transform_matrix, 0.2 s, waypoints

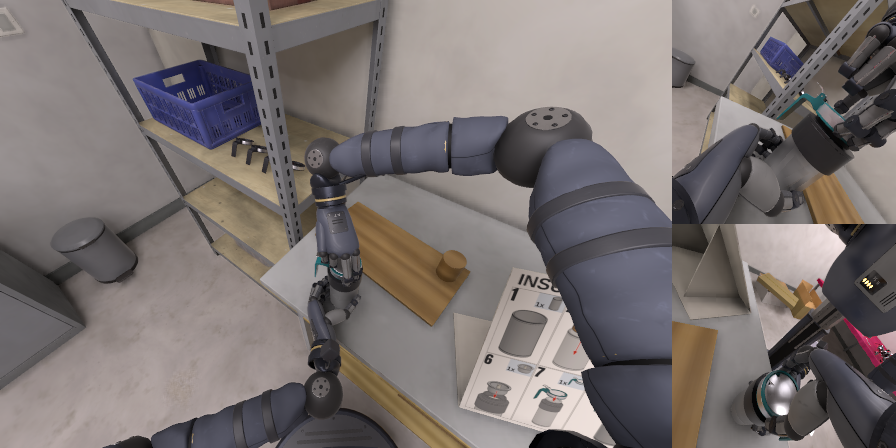R 429 -39 157, -1 0 -100, -98 -18 1, 60, tips 14 8 125, 24 83 126, 5 82 125, -10 43 56, -22 42 51. L 425 -36 50, 73 -65 -19, -67 -74 -1, 63, tips 15 -9 124, 21 -87 125, 4 -87 125, -12 -86 121, -27 -82 109. Camera 129 -5 616, 67 -3 -74, -5 -100 0
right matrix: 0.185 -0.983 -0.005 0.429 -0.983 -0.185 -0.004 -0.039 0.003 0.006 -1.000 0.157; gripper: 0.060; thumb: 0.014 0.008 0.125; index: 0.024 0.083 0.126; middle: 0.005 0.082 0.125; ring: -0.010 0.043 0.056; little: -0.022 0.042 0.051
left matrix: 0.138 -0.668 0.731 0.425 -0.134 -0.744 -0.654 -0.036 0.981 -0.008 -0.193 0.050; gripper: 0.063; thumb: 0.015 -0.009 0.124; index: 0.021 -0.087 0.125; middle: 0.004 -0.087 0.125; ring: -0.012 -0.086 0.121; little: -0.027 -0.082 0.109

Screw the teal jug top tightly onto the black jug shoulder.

right matrix: 0.183 -0.983 0.004 0.429 -0.983 -0.183 -0.003 -0.038 0.004 -0.003 -1.000 0.157; gripper: 0.045; thumb: 0.019 0.054 0.112; index: 0.022 0.058 0.121; middle: 0.005 0.057 0.118
left matrix: 0.140 -0.666 0.733 0.425 -0.131 -0.746 -0.653 -0.035 0.982 -0.004 -0.191 0.050; gripper: 0.048; thumb: 0.019 -0.056 0.110; index: 0.020 -0.060 0.121; middle: 0.005 -0.072 0.122; ring: -0.012 -0.079 0.121
